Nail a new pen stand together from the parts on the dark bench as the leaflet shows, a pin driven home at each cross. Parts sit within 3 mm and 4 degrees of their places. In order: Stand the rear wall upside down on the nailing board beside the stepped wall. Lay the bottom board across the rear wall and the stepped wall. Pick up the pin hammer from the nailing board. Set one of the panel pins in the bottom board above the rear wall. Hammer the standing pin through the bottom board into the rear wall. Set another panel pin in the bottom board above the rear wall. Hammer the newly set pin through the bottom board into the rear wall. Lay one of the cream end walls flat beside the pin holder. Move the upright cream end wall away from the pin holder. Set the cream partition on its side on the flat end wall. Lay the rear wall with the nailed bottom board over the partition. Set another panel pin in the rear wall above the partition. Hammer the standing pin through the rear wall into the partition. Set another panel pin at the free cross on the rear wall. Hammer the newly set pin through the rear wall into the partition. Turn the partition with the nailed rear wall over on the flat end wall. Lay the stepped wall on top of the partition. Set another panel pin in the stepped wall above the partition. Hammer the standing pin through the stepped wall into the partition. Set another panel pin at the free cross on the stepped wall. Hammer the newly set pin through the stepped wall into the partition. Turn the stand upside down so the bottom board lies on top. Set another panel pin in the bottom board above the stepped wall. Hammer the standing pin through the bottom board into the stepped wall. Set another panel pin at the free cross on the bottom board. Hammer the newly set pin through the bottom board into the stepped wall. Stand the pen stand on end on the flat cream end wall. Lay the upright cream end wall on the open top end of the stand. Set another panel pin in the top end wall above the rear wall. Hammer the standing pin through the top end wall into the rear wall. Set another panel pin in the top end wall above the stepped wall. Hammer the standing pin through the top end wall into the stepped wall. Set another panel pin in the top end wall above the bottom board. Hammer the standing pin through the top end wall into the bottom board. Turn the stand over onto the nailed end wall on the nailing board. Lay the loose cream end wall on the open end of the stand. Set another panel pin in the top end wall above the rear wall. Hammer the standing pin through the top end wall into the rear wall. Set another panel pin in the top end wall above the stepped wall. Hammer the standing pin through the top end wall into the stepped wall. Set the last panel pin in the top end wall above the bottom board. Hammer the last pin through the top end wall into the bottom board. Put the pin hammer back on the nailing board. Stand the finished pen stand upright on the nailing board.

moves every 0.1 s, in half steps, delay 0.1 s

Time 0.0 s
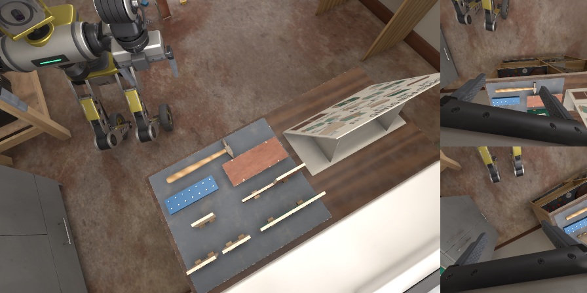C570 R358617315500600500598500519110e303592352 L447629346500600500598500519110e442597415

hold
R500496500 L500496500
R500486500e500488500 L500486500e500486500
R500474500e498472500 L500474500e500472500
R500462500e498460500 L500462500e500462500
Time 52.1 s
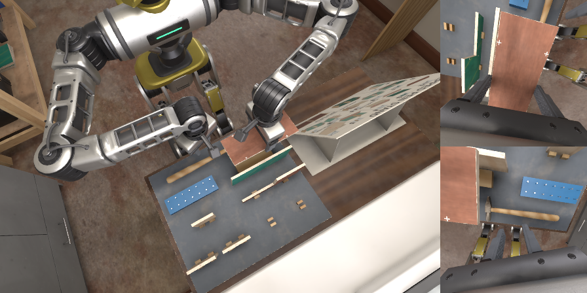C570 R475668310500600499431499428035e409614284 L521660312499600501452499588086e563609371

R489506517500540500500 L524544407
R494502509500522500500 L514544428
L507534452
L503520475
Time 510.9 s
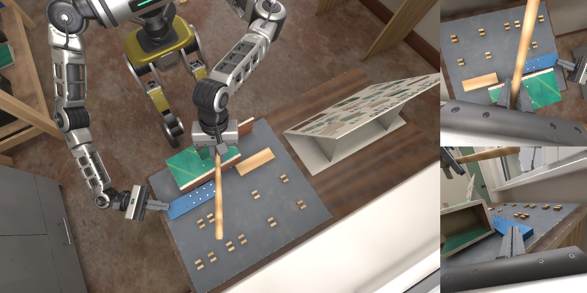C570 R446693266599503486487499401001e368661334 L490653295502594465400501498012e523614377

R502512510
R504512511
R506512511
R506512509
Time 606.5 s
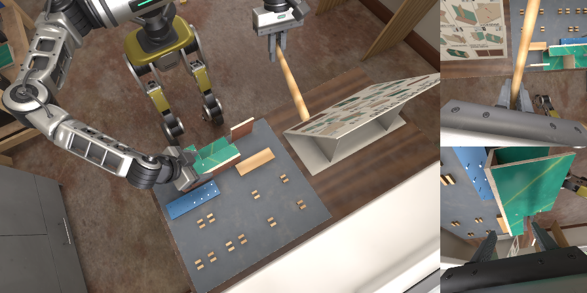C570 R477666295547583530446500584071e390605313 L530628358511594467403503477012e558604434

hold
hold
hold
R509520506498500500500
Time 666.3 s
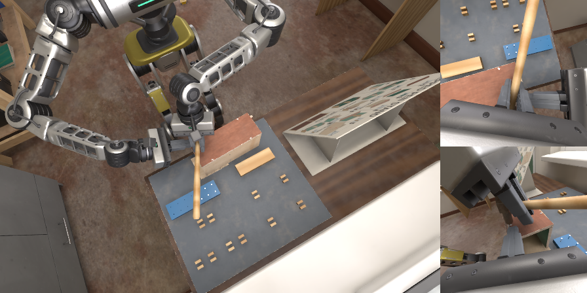C570 R468667313587540528531499405000e354638325 L474665306503593463400502498012e523617378

L500518500
L500512500
L500512500
hold
L500512500498500500500
hold
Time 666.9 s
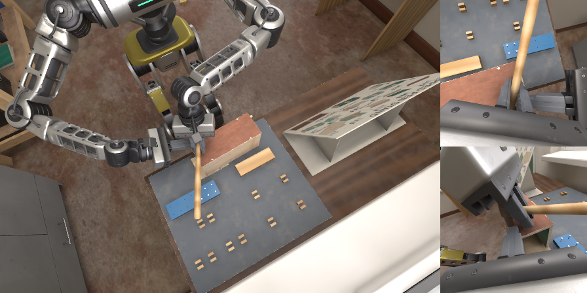C570 R468668313587541528531499405000e354638325 L474667306502593464400502498012e523619378

hold
L502514498
L501518496
L501528496
L503536495
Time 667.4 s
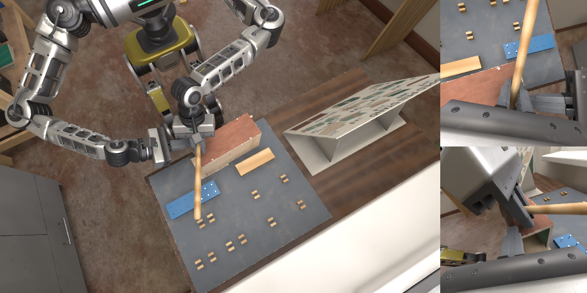C570 R468668313587541528532499405000e354638325 L474667306502593464400502498012e523619378

R501502496 L503544495
L505550495
L505552495
hold
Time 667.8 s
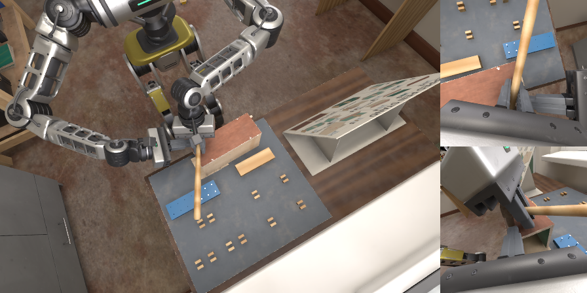C570 R468667314587541528531499405000e355638325 L474667306502594465400501498012e523619377

hold
hold
hold
hold
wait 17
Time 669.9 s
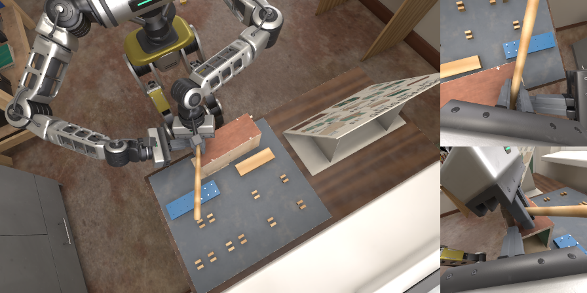C570 R468667313587541528531499405000e355638325 L474668306502594465400501498012e523619377

hold
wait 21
L505546497
L504536497
L504524497
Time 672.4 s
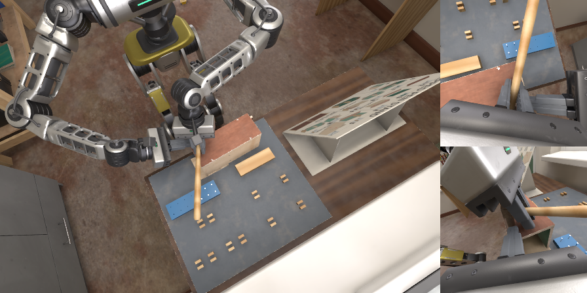C570 R468667313587541528531499405000e355638325 L474668306502594465400501498012e523619377

L502516500
L500508500
hold
L500508500
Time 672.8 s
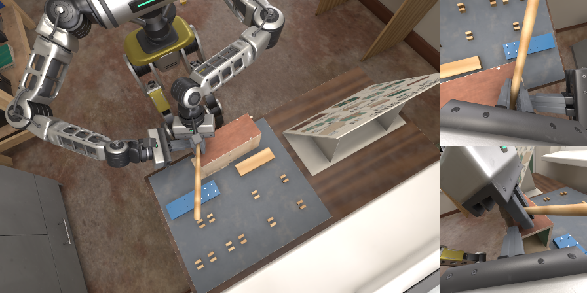C570 R468668313587541528532499405000e354638325 L474667306502593463400502498012e523619377

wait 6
R502504500
hold
hold
hold
L500514498
L501518496
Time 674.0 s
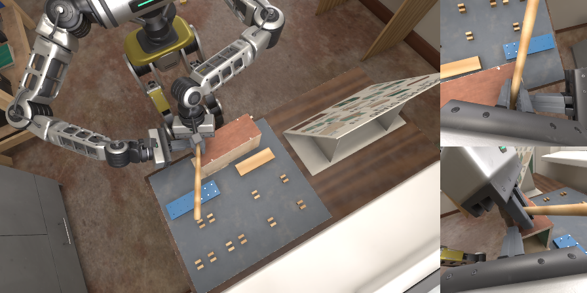C570 R469668313587540528531499405000e355638325 L474667306502593463400502498012e523619378

L503528495
L503536495
R501502496 L503544495
L505550495
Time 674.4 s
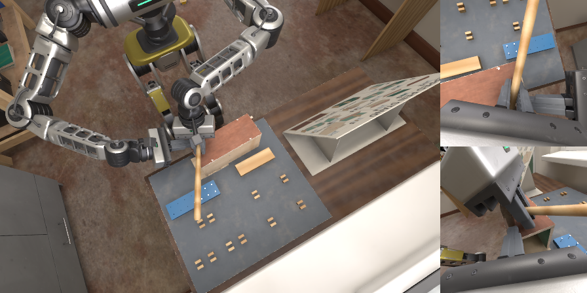C570 R468668313587541528531499405000e355638325 L474668306502593464400502498012e523619377

L505552495
hold
hold
hold
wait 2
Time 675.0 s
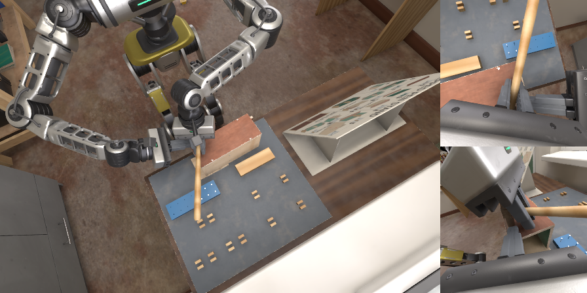C570 R468668313587541528532499405000e355638325 L474668306502594465400501498012e522619377

hold
hold
hold
hold
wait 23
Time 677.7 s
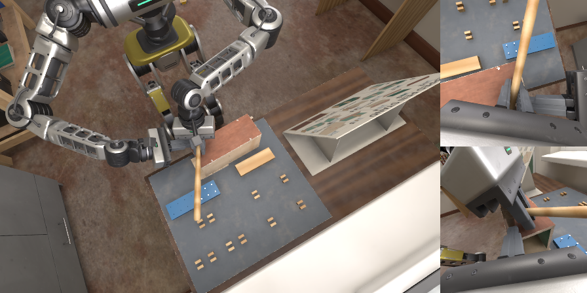C570 R468667313587541528531499405000e355638325 L474668305502594465400501498012e522620377

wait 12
L505548497
L505536497
L504526497
L502516500
L500510500
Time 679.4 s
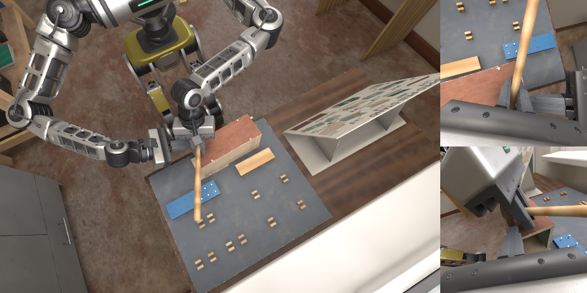C570 R468668313587541528531499405000e355638325 L474668305502593464400502498012e522619377

L500510500
hold
hold
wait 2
L500514498
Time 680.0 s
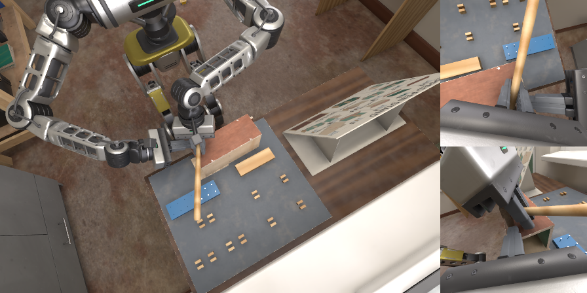C570 R468668313587541528531499405000e355638325 L474667305502593463400502498012e523619377

L501518496
R502504498 L503528495
L503536495
L505544495
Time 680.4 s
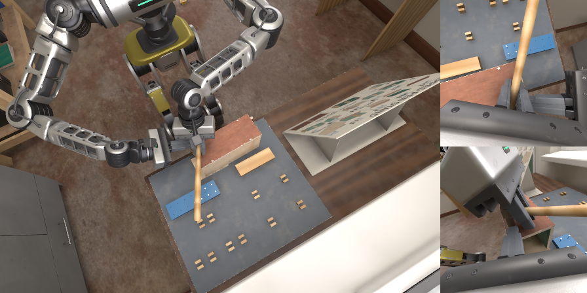C570 R469668313587541528531499405000e355638325 L474668305502593464400502498012e522619377

L505550495
L505552495
hold
hold
hold
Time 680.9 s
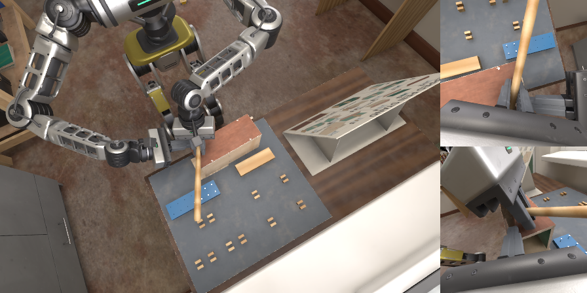C570 R468668313587541528531499405000e355638325 L474668305502594465400501498012e522620377

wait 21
L505548495
L505538495
L504526497
L502518498
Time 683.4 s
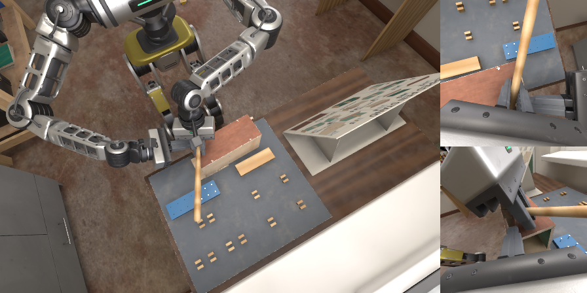C570 R469668313587541528531499405000e355638325 L474668305502594465400501498012e522620377

L500512500
L500510500
hold
hold
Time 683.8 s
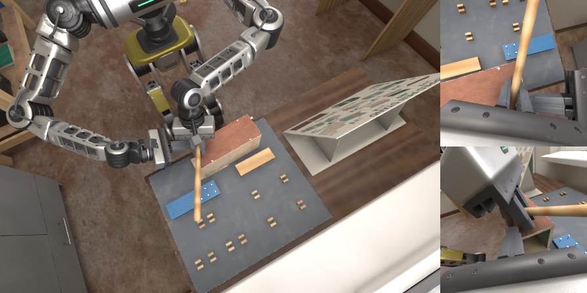C570 R469668313587540528532499405000e355638325 L474667305502593463400502498012e523619377

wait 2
R491486494 L500496500
R477472486 L500480500
R458464474 L500456498
R445470460500502500512 L500442500
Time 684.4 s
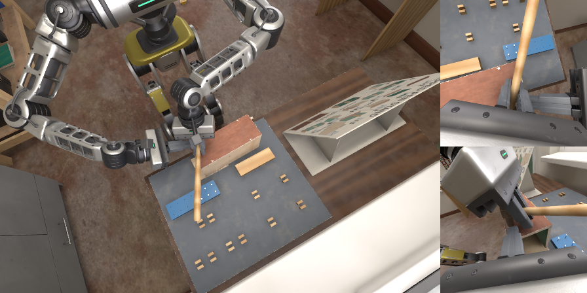C570 R466665311587541528531499405000e353637325 L474666305502593463400502498012e523619377

R453482430500508500500 L500450500
R470494404500514500500 L500466500
R486502391500518500500 L500482500
R491506387502520500500 L503494504
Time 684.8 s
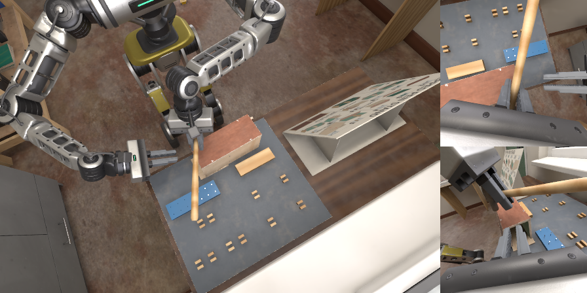C570 R457660297588541523526499403012e350634326 L474656305502593463400502498012e523613377

R493512387500520500500 L521498514
R497524394500520500500 L546496525
R505554424500516500500 L573494540
R511584455500510500500 L590492551
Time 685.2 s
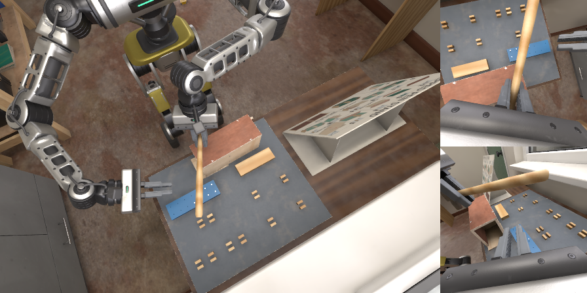C570 R455663274591540511512500401012e359636322 L479655308502593463400502498012e527613380

R517600484 L597492558
R518598500 L595494556
R513580505498502500500 L576494544e552494565
R509556504 L553496530
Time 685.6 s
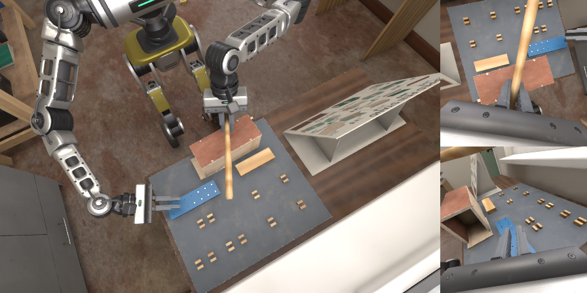C570 R458682268591540508508500400012e369644322 L499653319502593463400501498012e543614395

R505528503 L526496515500500500500
hold
hold
L500500500
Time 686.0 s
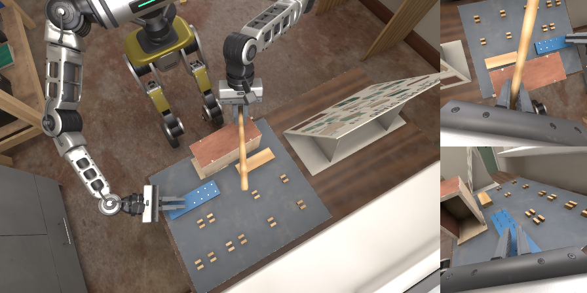C570 R460689269591540507508500400012e372648324 L506652323502593463400501498012e547613401

hold
R500500500
hold
R500498500 L500500502
R500498500
hold
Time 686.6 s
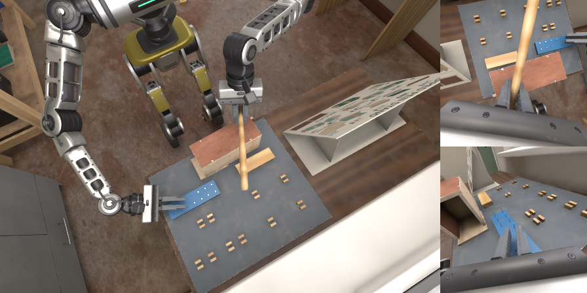C570 R460689269591540507508500400012e372648323 L506653323502593463400501498012e547613401

L500500500
hold
R508504500501500504500
R525512503500500510500
R537516503499500516500e530484486
R537520503499500516500e532482487
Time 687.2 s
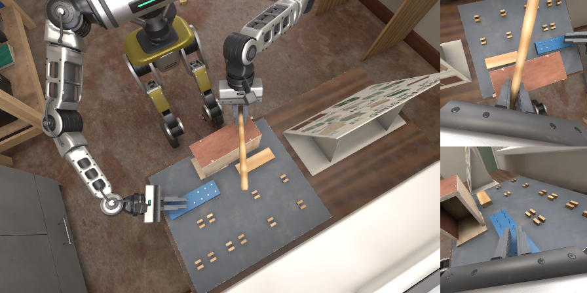C570 R462690269590543507508500400012e373647323 L506653323502593463400501498012e547613401

R527514501498500513500e525490493
R513508502e512498498
hold
hold
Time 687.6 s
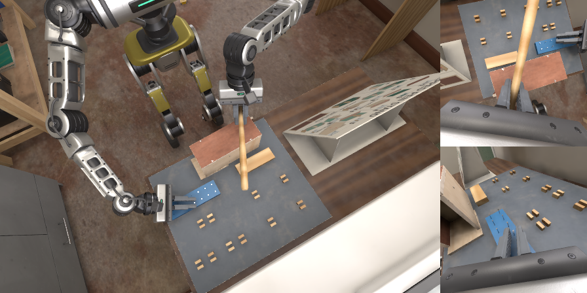C570 R468693269586551507508500400012e379645321 L506653323502593463400501498012e547613401

R498500500500500500497
hold
R500502500500500500497
hold
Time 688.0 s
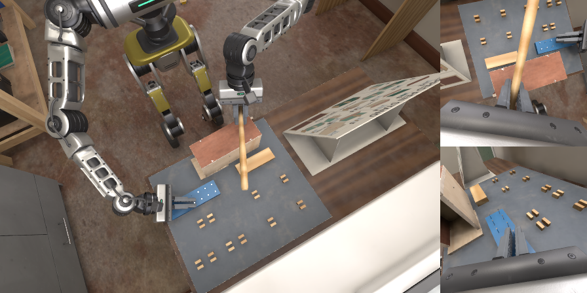C570 R468693269586551507508500400008e378645321 L506653323502593463400501498012e547613401

R500500500500500500497
hold
hold
R500500500500500500506
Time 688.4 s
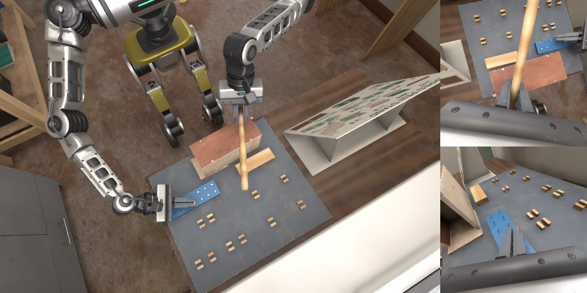C570 R468693269586551507508500400002e379645321 L506653323502593463400501498012e547613401

hold
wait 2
R500500500500500500506
R500496500
R500488500
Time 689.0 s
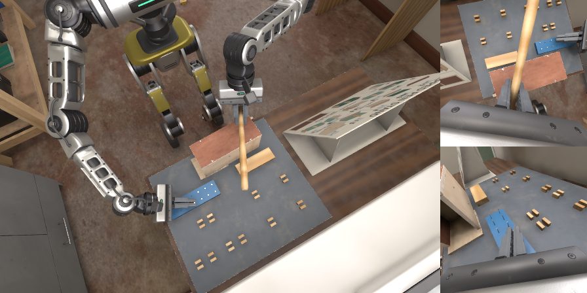C570 R468693269586551507508500400002e379645321 L506653323502593463400501498012e547613401

R500482502500500498500
R498484502501500494500
R495488505502500487500
R493494507501500484500
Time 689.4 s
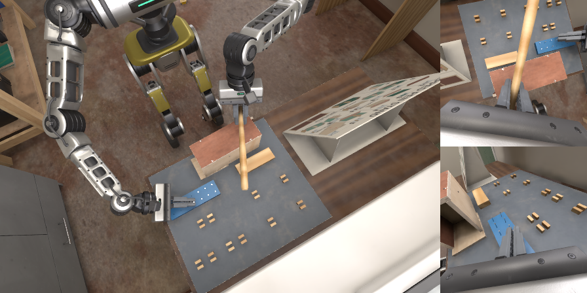C570 R468690270587549507508500400002e377644321 L506653323502593463400501498012e547613401

R493498507501500485500
R496500503500500492500
R498510500
R500530502
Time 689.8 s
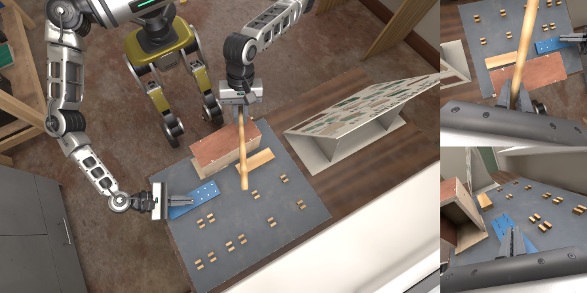C570 R466689271591541507508500400002e375647323 L506653323502593463400501498012e547613401

R500534502
R498532502501500504506
R496524501
R496518501501500504506
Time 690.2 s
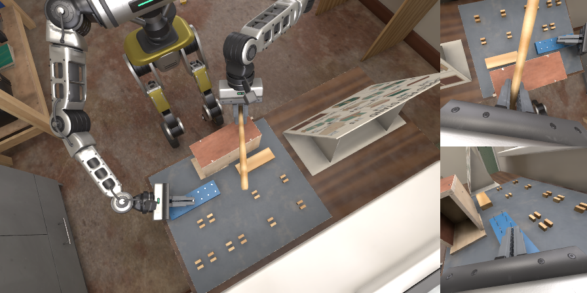C570 R467693271592540507508499400002e377649323 L506653324502593463400501498012e547613401

R496512503501500504506
hold
hold
hold
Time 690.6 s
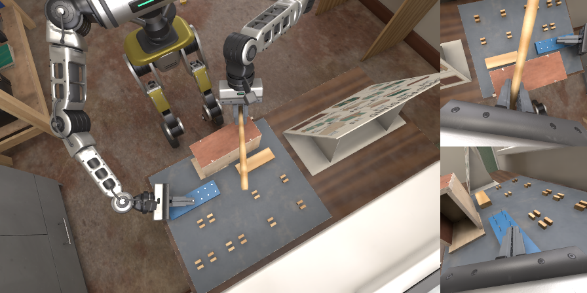C570 R467693271591540507507500400001e377650324 L506653323502593463400501498012e547613401

hold
R498486502500500502490
R498462502500498502500
R500432500 L500498500
R500420502500494502500
